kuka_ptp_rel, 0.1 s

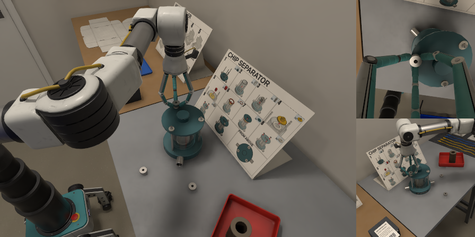R joints 102 28 -96 86 99 -90 166, 656 -111 173, 0 0 -100, -32 -95 0, 22, tips 0 -17 199, 15 9 198, -16 8 198. Torso joints 371. Base. Camera 421 -658 705, 28 64 -72, 91 -41 -1

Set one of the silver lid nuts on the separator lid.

PTP_REL {A1 -0.03, A2 0.01, A3 0.04, A4 0.01, A5 -0.04, A6 -0.02, A7 -0.47}
GRIP(7.8)
SET_thumb({thumb_x -1.0, thumb_y -8.0, thumb_z 2.0})
SET_index({index_x 11.0, index_y 7.0, index_z 5.0})
SET_middle({middle_x -10.0, middle_y 7.0, middle_z 4.0})
